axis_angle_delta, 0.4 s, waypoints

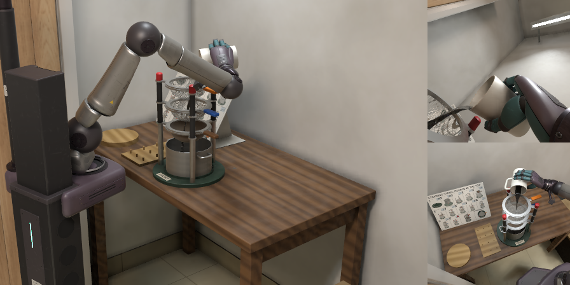R 599 -99 425, 72 61 -34, 14 35 93, 78, tips 17 0 124, 20 93 125, 4 92 125, -13 92 121, -28 91 109. Base. Camera -1103 -1334 937, 75 55 -36, 59 -81 1

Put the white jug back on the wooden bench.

position: -0.2 0.3 -0.1; rotation: -0.75 -0.66 0.02 2.3; gripper: 6.2; thumb: -0.1 2.3 0.0; index: 0.0 -1.2 0.1; middle: 0.0 -0.5 0.0; ring: 0.1 -0.3 0.0; little: 0.0 -0.1 0.1
base: 0.0 0.0 0.0
